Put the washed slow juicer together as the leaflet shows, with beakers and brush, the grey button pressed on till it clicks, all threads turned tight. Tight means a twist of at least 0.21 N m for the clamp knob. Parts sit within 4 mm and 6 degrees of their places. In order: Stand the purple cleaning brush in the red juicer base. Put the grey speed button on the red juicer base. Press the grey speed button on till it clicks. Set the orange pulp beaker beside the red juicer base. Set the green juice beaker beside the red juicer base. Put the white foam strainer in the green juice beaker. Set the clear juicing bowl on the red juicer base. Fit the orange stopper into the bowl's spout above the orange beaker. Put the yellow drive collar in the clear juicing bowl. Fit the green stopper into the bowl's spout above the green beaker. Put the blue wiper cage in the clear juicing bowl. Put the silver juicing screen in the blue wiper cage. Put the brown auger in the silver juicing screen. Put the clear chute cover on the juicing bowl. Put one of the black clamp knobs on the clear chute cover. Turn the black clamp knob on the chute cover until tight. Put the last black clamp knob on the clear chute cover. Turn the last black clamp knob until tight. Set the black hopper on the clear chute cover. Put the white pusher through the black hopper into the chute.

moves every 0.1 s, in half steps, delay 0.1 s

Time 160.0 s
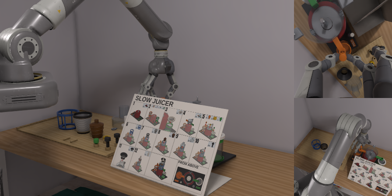C513 R515597656502600491403500477017t500478675i530595676m500519677r470595676e454470609

R500512500
hold
hold
hold
hold
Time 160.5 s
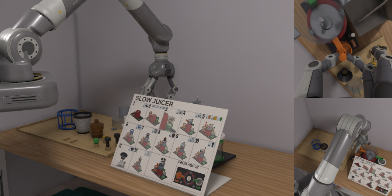C513 R515598656503600491403500477017t500478675i530595676m500519677r470595676e454470610

R500500500
R500504502496500501500
R499508504492500500500
R499510504
R500510500496500499500
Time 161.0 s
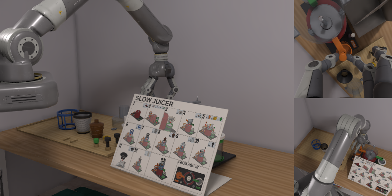C513 R514600657502599487403499477017t500478675i530595676m500519677r470595676e454472612

R500508498
R500508498
R500510500
R500510500
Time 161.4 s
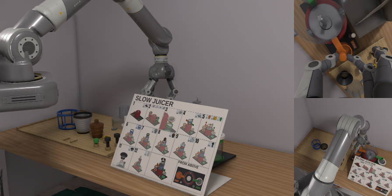C513 R515602657503599486403499477017t500478675i530595676m500519677r470595676e455474613

R500510500
R500510500
R500510500
R500510500
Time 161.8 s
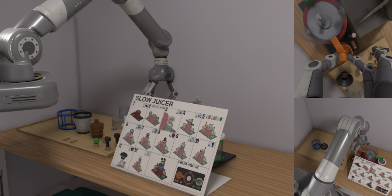C513 R515604657503599486403499477017t500478675i530595676m500519677r470595676e455475614

R498508500
R498508500
hold
hold
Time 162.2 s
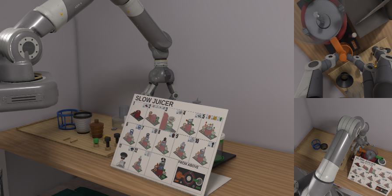C513 R514606657503599486403499477017t500478675i530595676m500519677r470595676e456476614

hold
Rm500482493
Rt500506498m500491497
Rt500499500m500500501
Rt500498500m500501500
Rt500497500m500502500
Rt500496500m500503499
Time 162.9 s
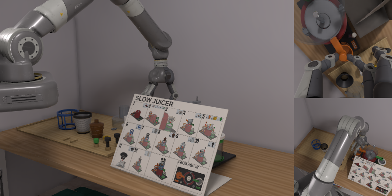C513 R514606657503599486403499477021t500476675i530595676m500521678r470595676e456476614

Rt500495500i500510495m500505500r500510495
Ri500519489m500505500r500517491
Ri500520488m500504501r500517491
Ri500519487r500516489
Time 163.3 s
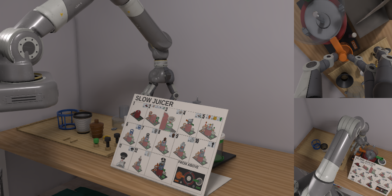C513 R514606657503599486403499477030t500472675i530607670m500525677r470606670e456476614

Ri500513491r500514490
Ri500508494m500501500r500511491
Ri500504497
Ri500501499r500502498
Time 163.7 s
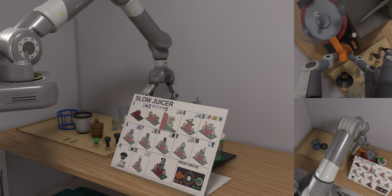C513 R514606657503599486403499477032t500471675i530623658m500527678r470622659e456476614

Ri500502498
Rt500498500m500501500r500503497
R500494500t500492500m500507500r500505496
R500482500i500503497
R500464500e487482495
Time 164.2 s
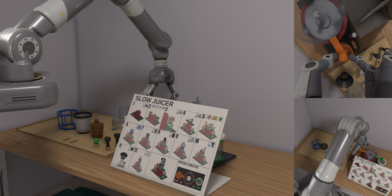C513 R514604657503599486403499477042t500466675i530622659m500532678r470622660e455475613

R498446500e481472492
R485444503500498500500e476466489
R468452507e472466490
R442472514500494502500e466468497
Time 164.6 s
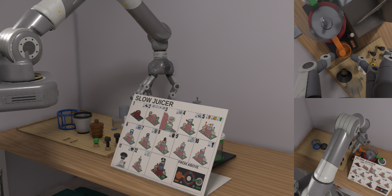C513 R512594657503599487403500476047t500463675i530622659m500534678r470623658e450468611

R417492523502490502500
R398512529502488502500
R389526529502486502500
R389536529502484502500
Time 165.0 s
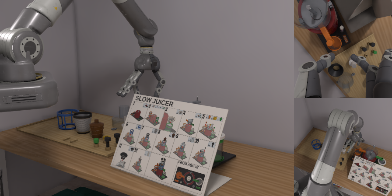C513 R493594663503599488405499469047t500463675i530622659m500534678r470623658e441462612

R392544528503484503500
R396552529503484505500
R400558528503484505500e474516535
R407570525503484503500
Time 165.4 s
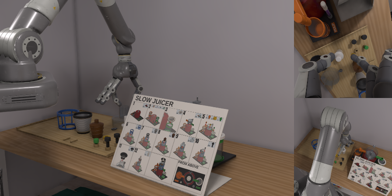C513 R469604669502599490410498457047t500463675i530622659m500534678r470623658e435463618

R415582523502484502500
R435586519502486502500
R457588511503488503500
R476574505
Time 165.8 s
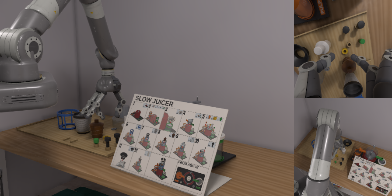C513 R453622674502600491415497447047t500463675i530622659m500534678r470623658e433473629

R487554501502496502500
R496540501
R500532500
R500520500
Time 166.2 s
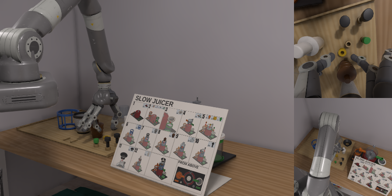C513 R450634674501600492417496445047t500463675i530622659m500534678r470623658e435480633

R500510500
hold
hold
hold
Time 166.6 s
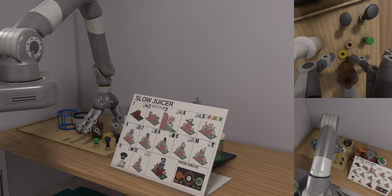C513 R450636674501600492417496445047t500463675i530622659m500534678r470623658e436481633

R500506500
R498514502
R498524502
R500528500
R500522500
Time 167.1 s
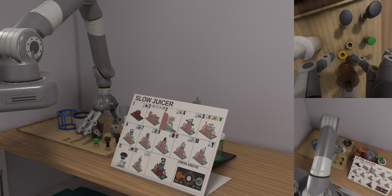C513 R450640675500600492417496445047t500463675i530622659m500534678r470623658e436485635

R500514500
hold
Rt500500501
hold
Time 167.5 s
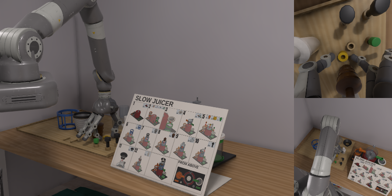C513 R450642675501600493417497445047t500464675i530622659m500534678r470623658e436486636

Rt500499501
Rt500503501i500503497m500496500r500501499
Rt500511500m500488500
Rt500512500
R498504498t500513500i500503497m500488500r500502498
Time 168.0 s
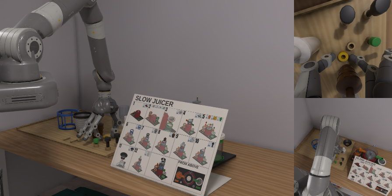C513 R450642675501600493417497445032t500470676i530622660m500526678r470622659e436486636

Rt500502499m500497499r500502498
Rt500506498i500501499m500490497r500500499
Rt500511496i500497502m500483493r500497503
Rt500515495i500494505m500479492r500493505
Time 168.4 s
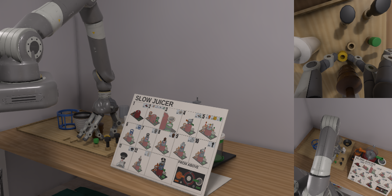C513 R450642675501600493417497445025t500473675i530619662m500521677r470619662e436486636

Ri500493505r500493506
Rt500515495i500495504r500492506
Rt500514496i500495503r500492505
Ri500494504r500493505
